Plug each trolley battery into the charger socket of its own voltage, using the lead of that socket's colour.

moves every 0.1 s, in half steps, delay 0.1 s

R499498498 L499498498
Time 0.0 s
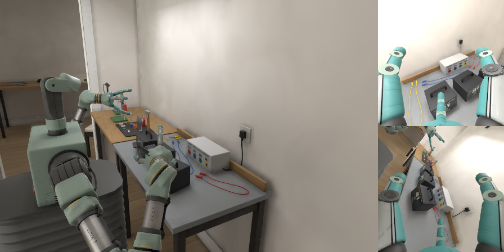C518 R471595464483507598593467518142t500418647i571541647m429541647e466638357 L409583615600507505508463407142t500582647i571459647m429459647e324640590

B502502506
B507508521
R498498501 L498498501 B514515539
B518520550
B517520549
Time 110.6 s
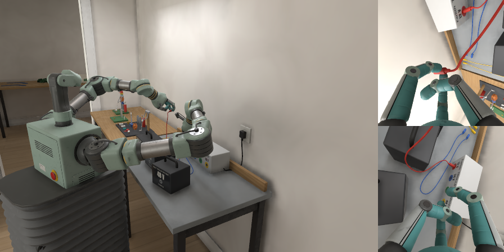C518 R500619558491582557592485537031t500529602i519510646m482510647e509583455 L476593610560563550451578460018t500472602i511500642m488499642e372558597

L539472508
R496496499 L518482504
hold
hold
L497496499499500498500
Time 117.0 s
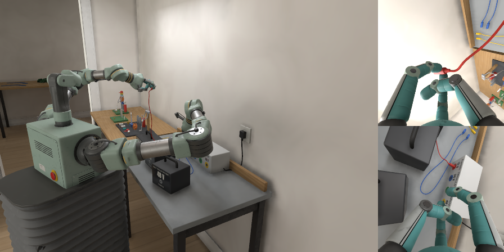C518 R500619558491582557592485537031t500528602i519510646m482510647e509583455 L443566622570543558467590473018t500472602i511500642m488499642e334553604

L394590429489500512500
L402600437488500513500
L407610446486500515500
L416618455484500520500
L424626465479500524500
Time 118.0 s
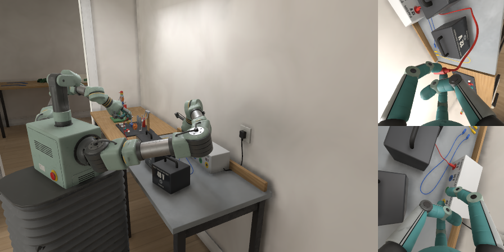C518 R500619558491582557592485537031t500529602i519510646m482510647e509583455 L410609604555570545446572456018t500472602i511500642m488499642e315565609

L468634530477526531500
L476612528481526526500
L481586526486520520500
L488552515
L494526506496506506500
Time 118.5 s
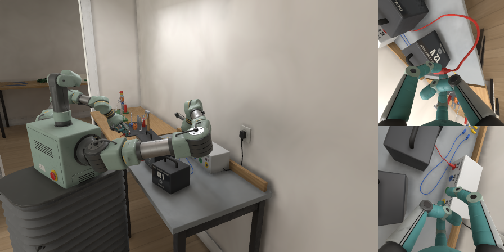C518 R500619558491582557592485537031t500528602i519510646m482510647e509583455 L404634609545585527427553456018t500472602i511500642m488499642e311578612

hold
hold
hold
hold
hold
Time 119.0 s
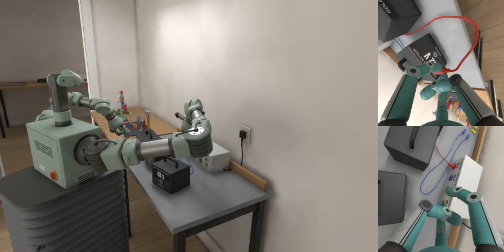C518 R500619558491582557592485537031t500528602i519510646m482510647e509583455 L404638610544587524425550457018t500472602i511500642m488499642e310580613

hold
L500496500
L502496499
hold
hold
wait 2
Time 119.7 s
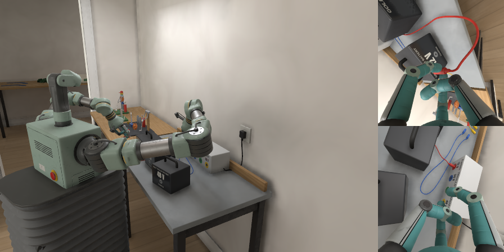C518 R500619558491582557592485537031t500529602i519510646m482510647e509583455 L404638610544587524425550457018t500472602i511500642m488499642e311579613

hold
R488502515 L505510502
R476506534 L513524506
R457512564e499488568 L524544513
R441518591 L532556518
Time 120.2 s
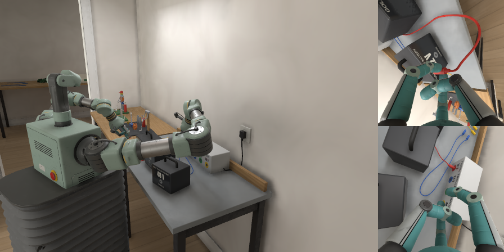C518 R498620561491582557592485537031t500529602i519510646m482510647e509583457 L405640610544587524425550457018t500472602i511500642m488499642e311580613

R428522610 L534554520
R421524619 L532542518
R418526624 L521524512
R418526624
R417524625 L504502501
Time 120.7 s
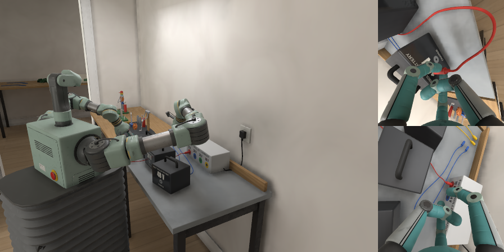C518 R485625583491582556592485537031t500529602i519510646m482510647e507581478 L411649614544587524425550457018t500472602i511500642m488499642e318585615

R417526625
R417526625
R418526624
R418526624
R418526624
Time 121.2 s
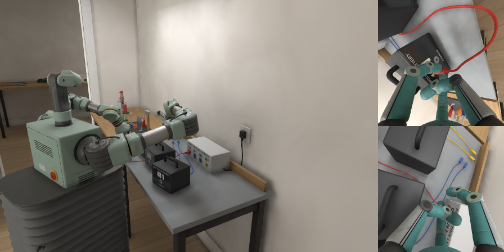C518 R470630607491582556592485537031t500528602i519510646m482510647e498582504 L412649614544587524425550457018t500472602i511500642m488499642e319585616

R418526624
R422526621
R430532607
R443540586
R461546552
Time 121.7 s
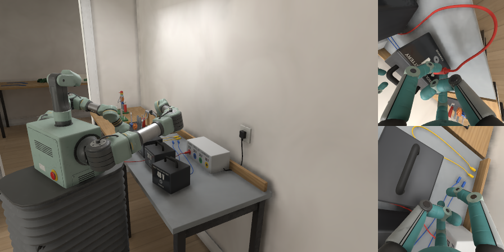C518 R455636631491582556592485537031t500529602i519510646m482510647e481586527 L412649614544587524425550457018t500472602i511500642m488499642e319585616

R479550524
R489550504
R492546496
R494532496
hold
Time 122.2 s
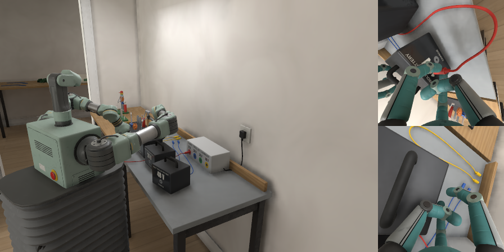C518 R451646636491582556592485537031t500529602i519510646m482510647e474593533 L412649614544587524425550457018t500472602i511500642m488499642e319585616

R499504496
hold
hold
hold
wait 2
R502496495
